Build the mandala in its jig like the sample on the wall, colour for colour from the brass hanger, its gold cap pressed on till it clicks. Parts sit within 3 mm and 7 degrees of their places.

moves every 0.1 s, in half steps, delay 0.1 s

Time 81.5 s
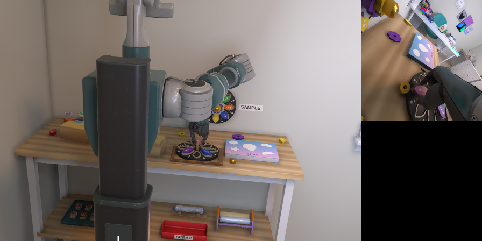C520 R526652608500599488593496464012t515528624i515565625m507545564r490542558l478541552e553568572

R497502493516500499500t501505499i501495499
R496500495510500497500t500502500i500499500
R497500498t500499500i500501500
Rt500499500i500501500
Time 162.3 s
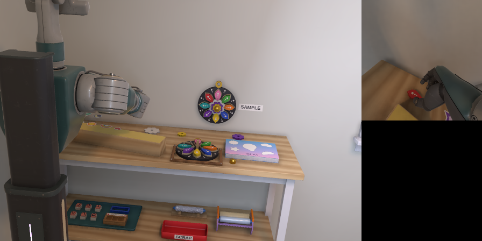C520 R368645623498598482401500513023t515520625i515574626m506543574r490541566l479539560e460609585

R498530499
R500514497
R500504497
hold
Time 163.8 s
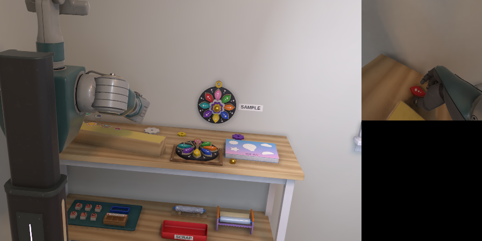C520 R369652623498598483401500513023t515520625i515574626m506543574r490541566l479539560e460612584

R500510497
R498510499
R498510499
R498510499
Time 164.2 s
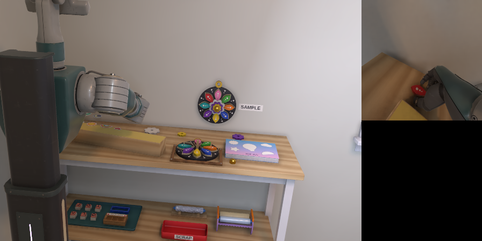C520 R369654623499598482401501513023t515520625i515574626m506543574r490541566l479539560e460613583

R500512497
R500510497
R498508499
R498508499
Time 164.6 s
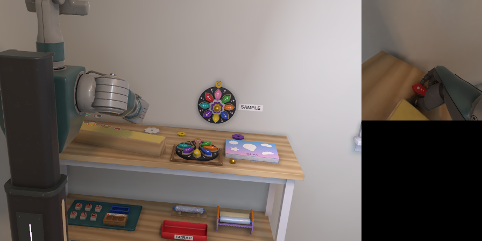C520 R369656623498598482401501513023t515520625i515574626m506543574r490541566l479539560e460614583

R500500497t499500499
hold
R498500499
hold
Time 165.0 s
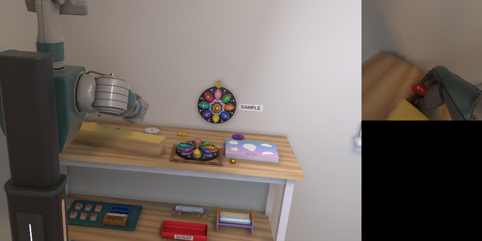C520 R369656623499598483401501513023t515520624i515574626m506543574r490541566l479539560e460614583

hold
Ri500499499
hold
R498498499
Rt500504500i500496500
hold
Rt500504500
Rt500504500i500497500
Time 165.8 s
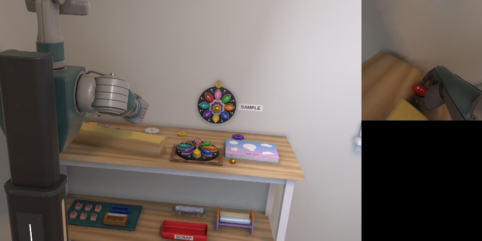C520 R369656623499598482401501513018t515523624i515570625m506544574r490541566l479539560e460614583

Ri500497500
Rt500503500i500497500
Rt500503500i500497500
Rt500504500i500496500
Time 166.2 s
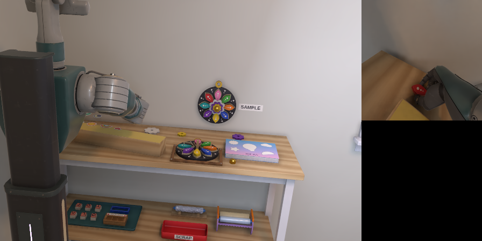C520 R369656623498598483401501513014t515527624i515567625m506544574r490541566l479539560e460614583

hold
Ri500497499r500500499l500500499
Rt501505499i501495499m500500497r500500497l500500497
hold
Rt501507499i501493499m500500497r500500497
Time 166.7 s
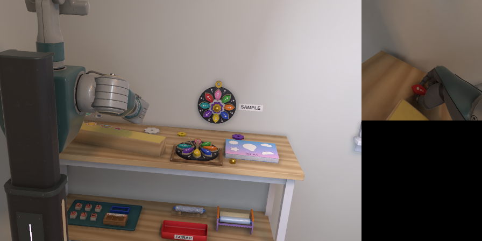C520 R369656623498598483401501513012t515528624i516566625m506544573r490541564l479539558e460614583

Rt500507498m500500497r500500497l501500498
Rm500500497l501501498
Ri500493498m500500497r500500497l501501498
Rm500500497r500500497l500500498
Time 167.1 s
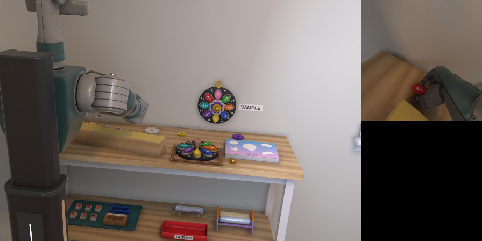C520 R369656623498598483401501513011t515528624i516566626m506544569r490541561l479540555e460614583

R500494497m500500497l500500498
R500484497
R504470498502494501500t501508498m500501498r499501499l500501499
R510454497504482501500
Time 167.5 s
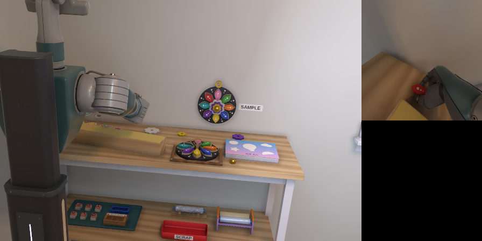C520 R369654623499598483401501513011t515528624i515565625m506544566r491540559l479540553e460614583

R519442494504472501500
R530434492504466501500m500500499r500501499l500501499
R541434490504462501500
R547438489506460499500
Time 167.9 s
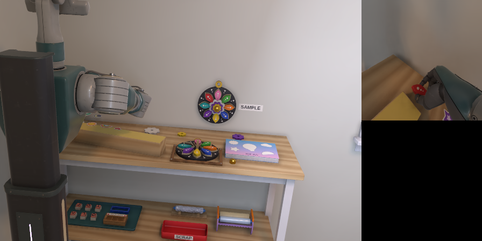C520 R375641622501599486400500491012t515528624i515566625m506545565r490542558l478541552e462608585

R549450491506460499500
R549464491506462499500
R550480489504462498500
R550492489504460498500
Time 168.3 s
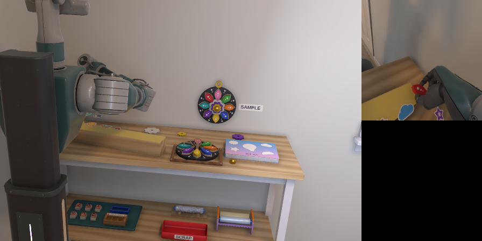C520 R386632621504600492407501463012t515528624i515566625m506545564r490542558l478541552e465602587

R549498491506462499500
R549500491506462499500
R550500489504460498500e520480500
R550500489504460498500e526464501
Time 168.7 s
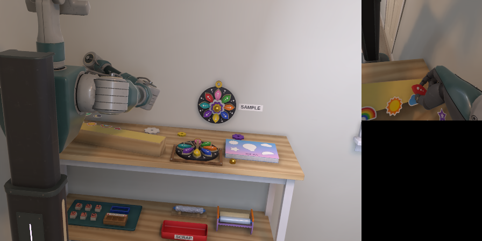C520 R397631619506600497422503437012t515528624i515566625m506545564r490542558l478541552e469600587

R550500489504462498500e522464504
R550500489504462498500e520476500
R548500488505462496500e518480498
R547500489505462496500e520468500
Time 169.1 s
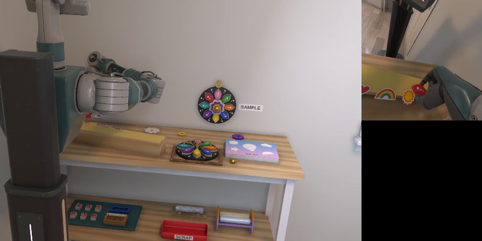C520 R408631618508600503444507418012t515528624i515566625m506545564r490542558l478541552e475594587

R549500491504462498500e522454501
R550500489504462498500t500507499e528452495
R550498489505462496500e522454496
R550500489504462495500e522452494
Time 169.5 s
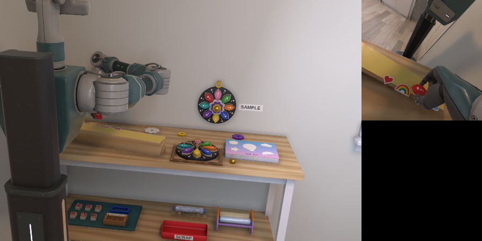C520 R419631616508599509469511405012t515528624i515566625m506545564r490542558l478541552e481585586

R549500491502462497500
R549500491502462497500
R550498489504462495500
R550498489504462495500
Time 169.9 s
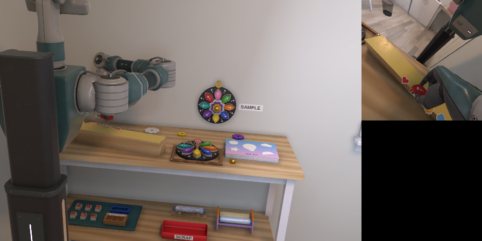C520 R431631614507599513498514401012t515528624i515566625m506545564r490542558l478541552e486578584

R550500489504462495500
R549500491501462496500e511402485
R549498491501462496500e507386483
R553494491504462495500e517434480
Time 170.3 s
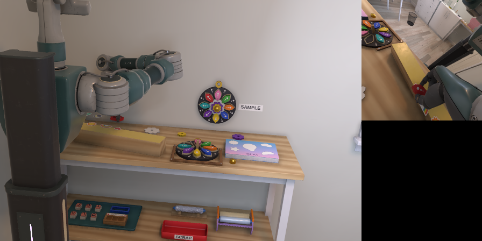C520 R442631613506598517526515405012t515528624i515566625m506545564r490542558l478541552e491570581

R553502489501462496500e522468479
R553500491501462496500e522472479
R550498492501462496500
R549498491501462496500
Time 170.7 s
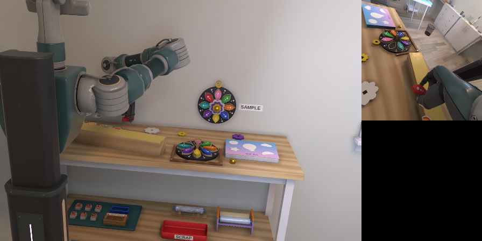C520 R453631611503598520553515417012t515528624i515566625m506545564r490542558l478541552e496558576

R549500491500462493500
R549500491500462493500
R549498491499462494500
R549498491499462494500
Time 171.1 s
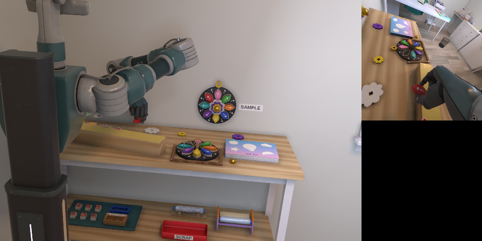C520 R464632610501598520575513435012t515528624i515566625m506545564r490542558l478541552e503557571

R549498491499462494500
R549500491499462494500
R550498492499464494500
R550498492498464496500e538496454
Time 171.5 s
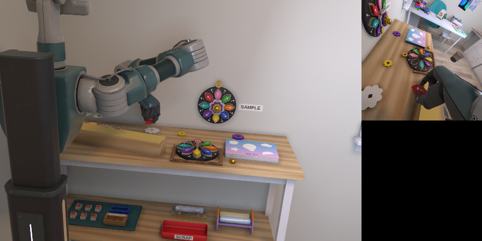C520 R476631608499598519591509460012t515528624i515566625m506545564r490542558l478541552e511556563

R549500491498462496500e541504450
R549498491499462494500e544516446
R549498491499462494500e541516443
R547498492498462496500
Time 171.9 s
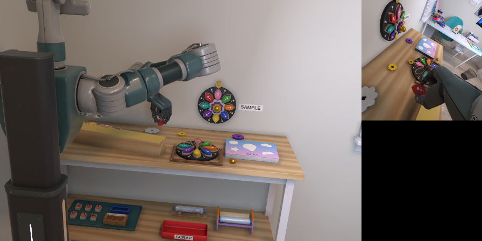C520 R487631606497598517599505486012t515528624i515566625m506545564r490542557l478541552e520557552

R547498492496462495500
R549500493496462495500e539530432
R549504493498462496500e538540426
R549514491498462496500e535548424
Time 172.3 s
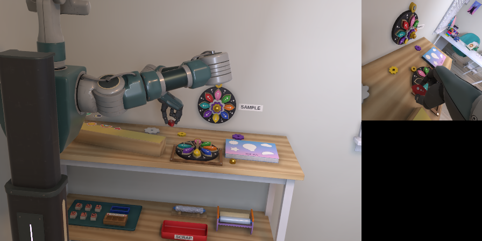C520 R498632605496599513599502515012t515528624i515566625m506545564r490542557l478541552e529561539

R549524491496462495500e528548427
R550538492496462495500e521544429
R546546494498462496500e517540431
R542546493498462496500e512536439
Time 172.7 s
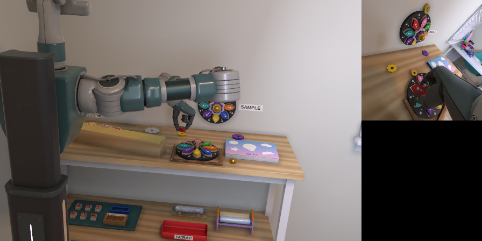C520 R509638604495599509591500542012t515528624i515566625m506545564r490542557l478541552e535571523

R532540493497466498500
R521530495497472498500
R511518498500482497500
hold
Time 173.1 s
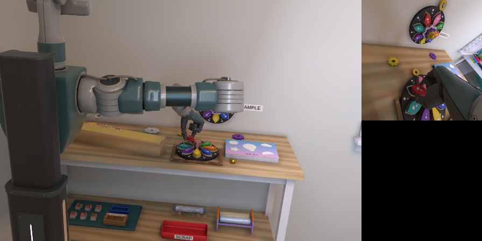C520 R516646603496600505578500562012t515528624i515566625m506545564r490542558l478541552e536576513

R498500499500498500500
hold
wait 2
R496500499
R493502503500498500500
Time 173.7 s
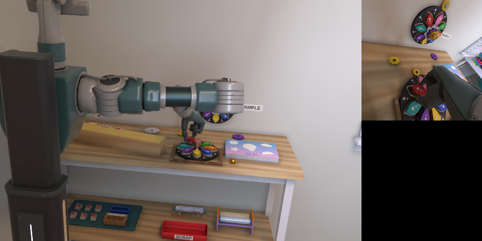C520 R516647603496600505577500564012t515528624i515566625m506545564r490542557l478541552e537577512

R494506505
R495508504498498499500
R497508500
R498510499
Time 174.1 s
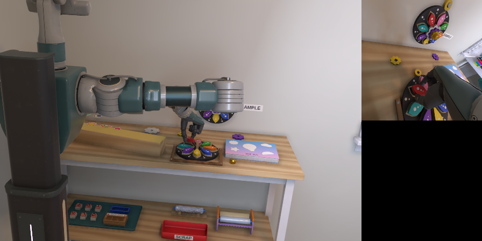C520 R515648604496600505576500565012t515528624i515566625m506545564r490542557l478541552e536577514

R500510497
R497508498
R496506499
R497504500
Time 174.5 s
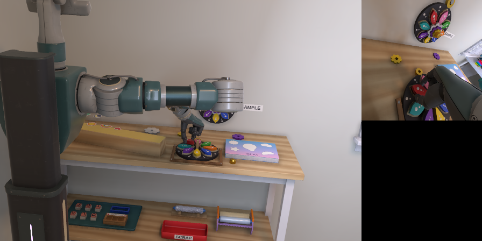C520 R516651604496600504576500565012t515528624i515566625m506545564r490542557l478541552e536577515

R497502500503500502500
R497502498506500505500
R498502496510500507500
R501502496512500511500
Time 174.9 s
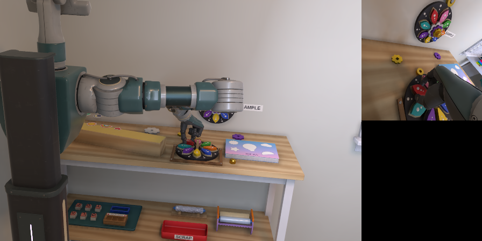C520 R515652604494600507576500565012t515528624i515566625m506545564r490542557l478541552e536577514

R501502496512500511500t500504499i501496499
Rt500501500i500499500
Rt500499500i500501500
Rt500498500i500501500
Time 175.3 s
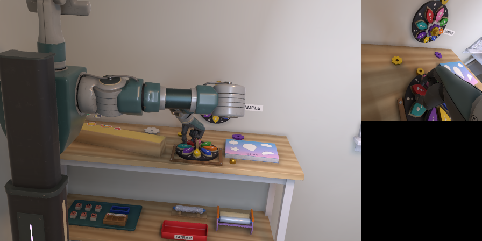C520 R516652604488598514576500565012t514528624i515567625m506545564r490542557l478541552e537579509

Rt500497500i500502500
Rt500497500i500503500
hold
Rt500498500i500501500m500500501r500500501l500500501
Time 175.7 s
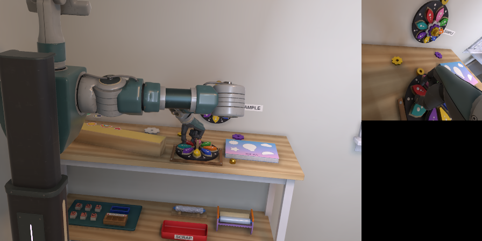C520 R515652604488598514576500565016t514526625i515569625m506545564r490542557l478541552e537579509

Rt500497500
Ri500499500
hold
R497500498
Rt500497500
hold
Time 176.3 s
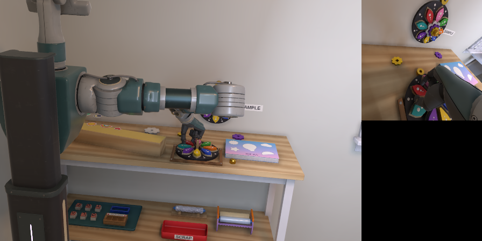C520 R515652604488598514576500565018t515524624i515570625m506545565r490542558l478541553e537579509

hold
R494498501t499497500
R491494506t499495500i500501500
R490484507
R493476507t499499500m500499502r500499502l500499501
R495468504t500502500i500501500m500499505r500498503
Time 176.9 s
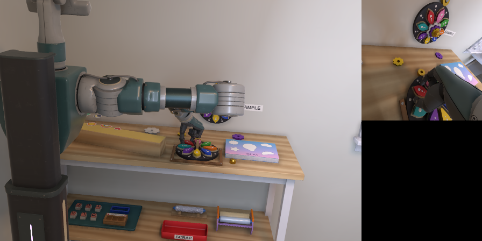C520 R514651605488598513576501565022t515520624i515570626m506545565r490542558l478541553e537578511

R496466499501500498500t500499500i500504500m500500506r500498504l501498503
R489478505505498494500t500493500i500509500m500500503r500498503l501499503
R479490515510496490500t500487500i500514500m500500502r500500502
R462498529513494485500t500485500i500515500m500500504r500500502l500500502
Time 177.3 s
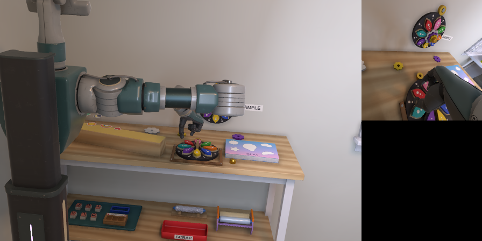C520 R513645606490598515576498565025t515519624i515574626m506544570r490540562l479539556e537578510

R445500542514492481500r500500502l500500502
R432500557512492479500r500500502
R426500565507492483500l500500502
R424500568502492487500i500501500r500501501
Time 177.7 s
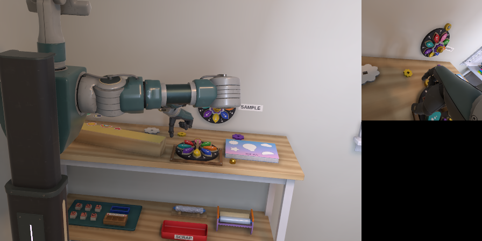C520 R503645616501597524571482568046t514505624i515589626m506544574r490539565l478539558e534576526

R424500568496490492500
R424504568488490496500
R427510568483490500500
R434520564478488504500
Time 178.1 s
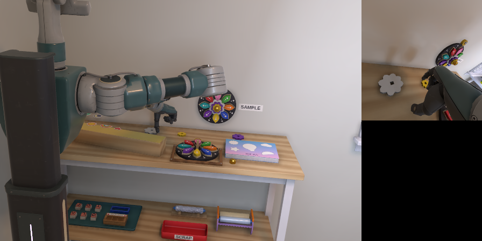C520 R487646631506598521565480574048t515504624i515590626m506544574r490540566l478539559e525574549

R443526555475488507500
R460524538478488506500
R475516524484490506500
R489508509492496504500
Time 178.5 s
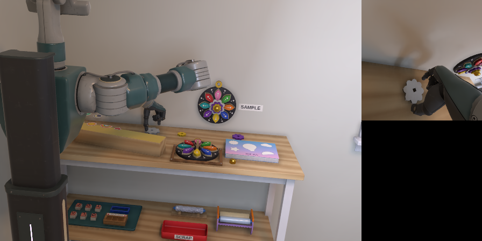C520 R475651642502600504558496581048t515504624i515590626m506544574r490540566l478539559e514574564

hold
R500498497500500500500
hold
hold
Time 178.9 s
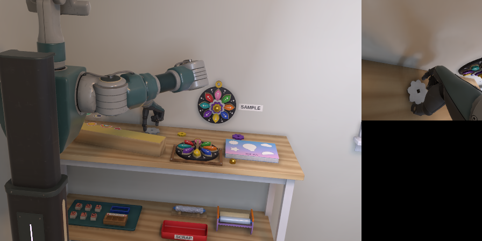C520 R474652643500600500557500582048t515504624i515590626m506544574r490540566l478539559e513574565

hold
R501500498
R507502497
R508504496501502498500
R504506498
